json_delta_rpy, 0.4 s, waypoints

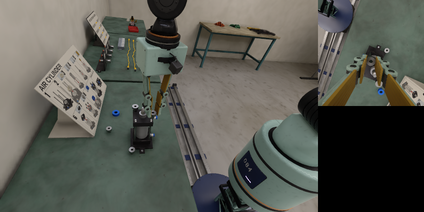R 576 -150 1067, 0 0 -100, 96 27 0, 24. Camera 660 254 1433, -19 -74 -64, -98 14 12

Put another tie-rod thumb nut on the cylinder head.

{"arm": {"position": {"x": 1.0, "y": -10.5, "z": -5.2}, "rotation": {"roll": -0.4, "pitch": 0.0, "yaw": 35.1}, "grip": 0.09}}
